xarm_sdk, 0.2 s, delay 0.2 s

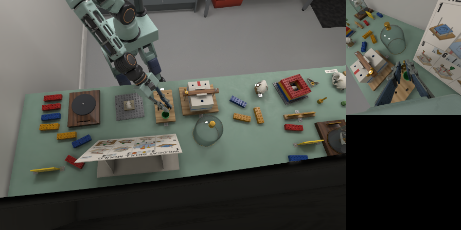R 557 -44 185, 59 33 -73, 49 -87 0, 16. Base. Camera 879 -228 1028, -30 21 -93, 51 86 3
arm.set_servo_cartesian([556.7, -44.1, 185.4, 179.6, -42.7, 29.3])
arm.set_gripper_position(101)
base.move(0.0, 0.0, 0.0)

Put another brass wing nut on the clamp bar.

arm.set_servo_cartesian([565.6, 60.8, 178.4, 179.7, -43.1, 45.1])
arm.set_gripper_position(80)
base.move(0.1, 0.2, 0.0)
